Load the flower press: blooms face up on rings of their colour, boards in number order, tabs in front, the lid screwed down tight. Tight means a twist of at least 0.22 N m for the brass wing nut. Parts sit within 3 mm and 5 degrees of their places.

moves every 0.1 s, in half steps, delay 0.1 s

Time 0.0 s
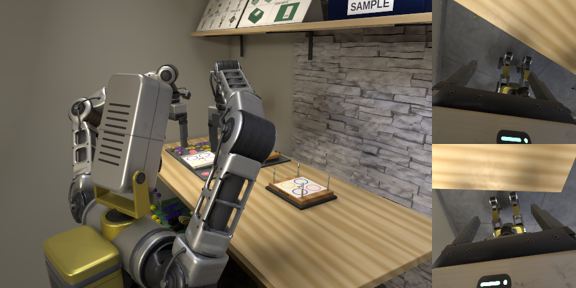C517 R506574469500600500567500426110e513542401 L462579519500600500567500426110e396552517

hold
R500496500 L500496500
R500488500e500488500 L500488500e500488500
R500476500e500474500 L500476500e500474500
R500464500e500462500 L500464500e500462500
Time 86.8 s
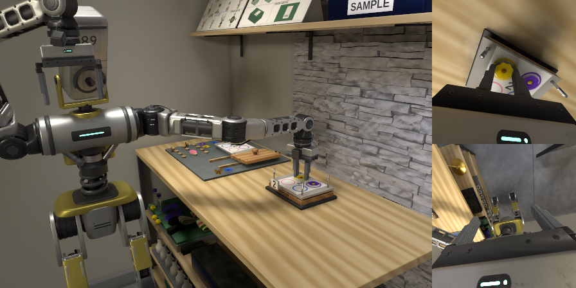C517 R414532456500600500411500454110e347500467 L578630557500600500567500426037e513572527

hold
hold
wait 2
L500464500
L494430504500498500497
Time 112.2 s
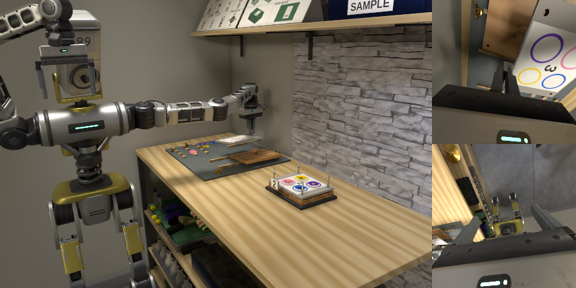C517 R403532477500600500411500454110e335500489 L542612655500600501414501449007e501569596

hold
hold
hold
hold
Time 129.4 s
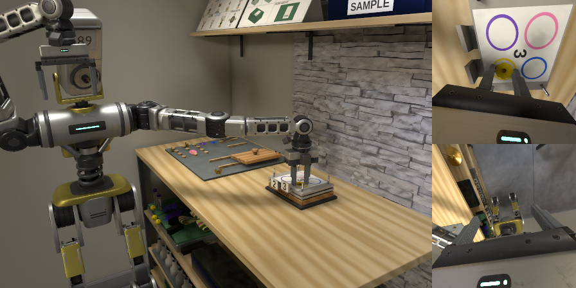C517 R404532476500600500411500454110e336499487 L572627535500600500598500521044e500571540

hold
hold
L498466504
L495434512
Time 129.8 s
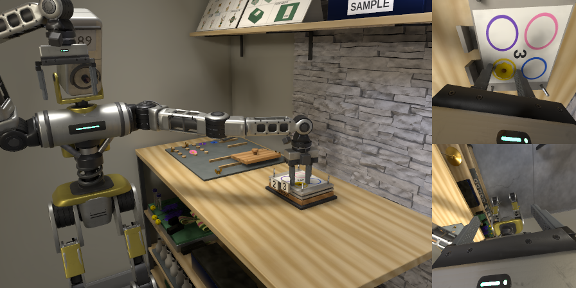C517 R404532476500600500411500454110e336499487 L571625535500600500598500521047e499569539

L480440537500502500500
Re500502500 L467468563500506500500e474486453
L459484576502508500500e474492457
L448490592502508500500e481496467
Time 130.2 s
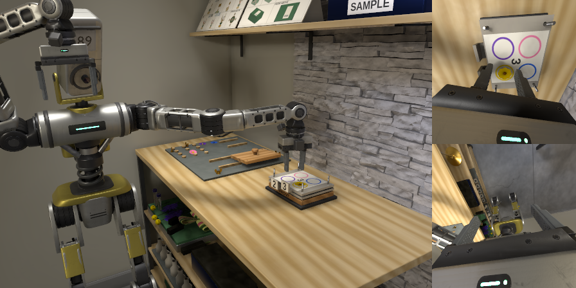C517 R404532476500600500411500454110e336500487 L565615547500600500598500517047e495565531

L437494613504510500500
L433498625504510500500
L431502627504510502500
L431506627502512502500
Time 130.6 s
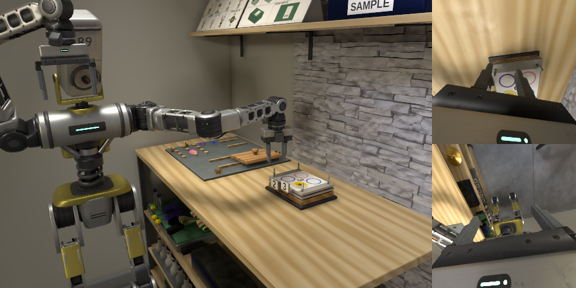C517 R404532476500600500411500454110e336500487 L551615571501600502599499510047e493567528

L431508627502512502500e519506529
L431510627504510500500e524502537
L431510627504510500500e526504545
L433512625504512502500e530508559
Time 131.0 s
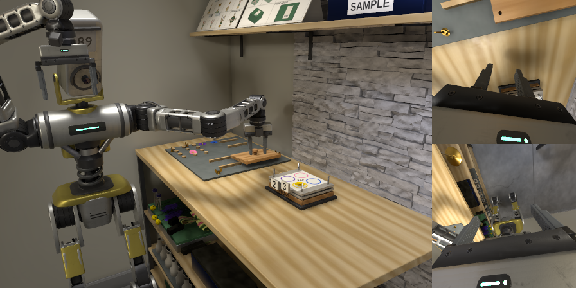C517 R404532476500600500411500454110e336500487 L537616598502600503600498502047e497568536

L433512625504512502500e531510569
L433510625502510500500
L431508625502510500500
L431510625504512500500
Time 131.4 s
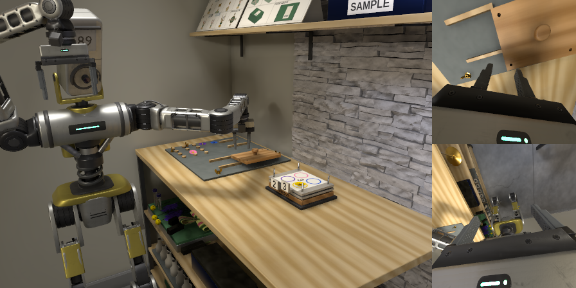C517 R404532476500600500411500454110e336499487 L522619625502600504600499494047e504569553

L433510625504512500500
L433510623502510500500
L433510623502510500500
L433510623504512500500
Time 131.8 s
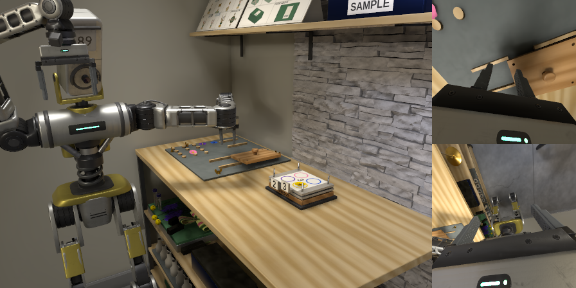C517 R404532476500600500411500454110e336499487 L507621652502600506599499486047e506569576

L433510623504512502500
L433510625504510502500
L433510625504510500500
L433510623504510500500
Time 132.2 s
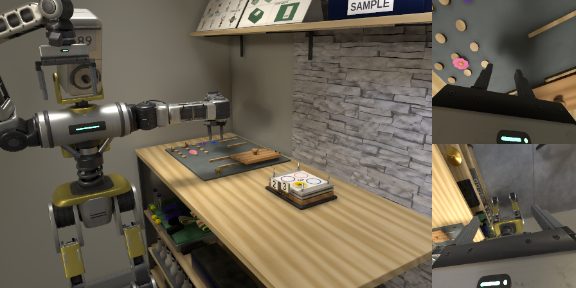C517 R404532476500600500411500454110e336499487 L493623678502600508598500478047e499567602

L433510623504510500500
L437520619502510500500
L442534608502508500500
L463542574502506500500
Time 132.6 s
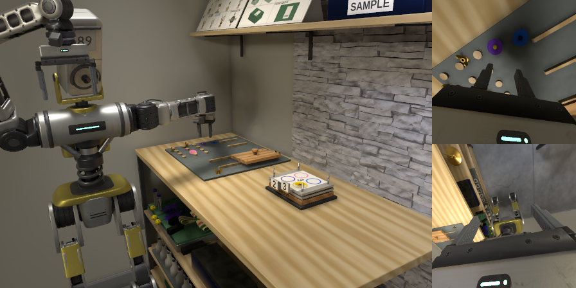C517 R404532476500600500411500454110e336499487 L479628703502600509596500471047e481567627

L485542537
L502528510
hold
L502500500
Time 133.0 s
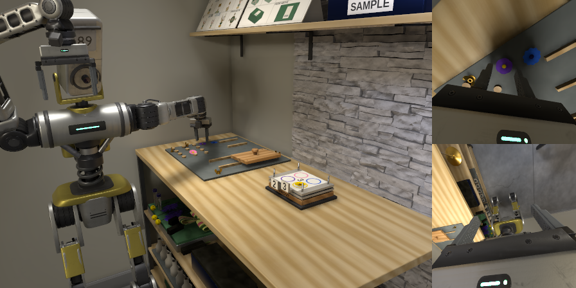C517 R404532476500600500411500454110e336499487 L477634708503600509595500469047e475569631

hold
L500502500
L500514502
L502530504
L502528504
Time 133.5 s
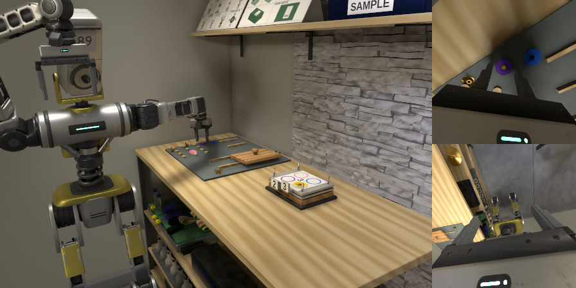C517 R404532476500600500411500454110e336499487 L477637708503600509595500470047e474571632

L502514502
L500504500
hold
hold
L500500500500500500497
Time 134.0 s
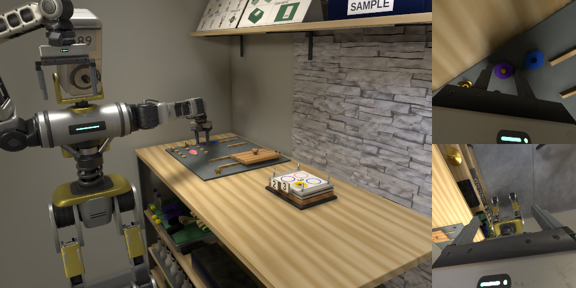C517 R404532476500600500411500454110e336499487 L478638708503600510595500470047e474571632

hold
L500500500500500500497
hold
L500500500500500500497
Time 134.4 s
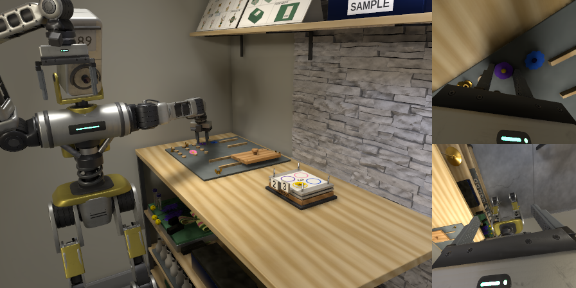C517 R404532476500600500411500454110e336499487 L478638708503600510595500470041e474571632

hold
L500500500500500500497
hold
hold
L500500500500500500497
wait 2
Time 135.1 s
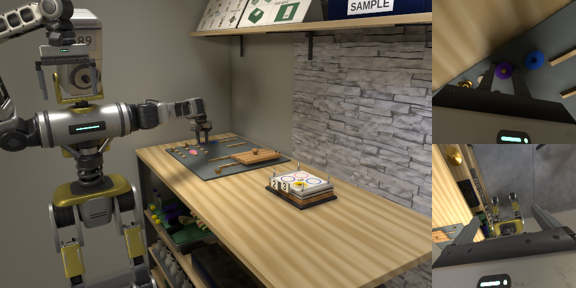C517 R404532476500600500411500454110e336499487 L478638708503600509595500470036e474571632

L502466492
L507436478500502500500
L526436443502506500500
L546456408500508500500
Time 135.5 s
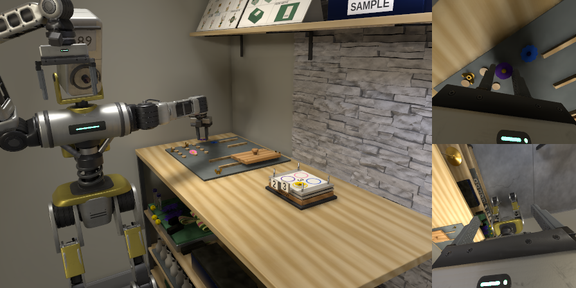C517 R404532476500600500411500454110e336499487 L480629703503599510595500468036e482567625

L561474387500510500500
L565484381498512500500
L565488379498512500500
L565490379498512500500e549508380
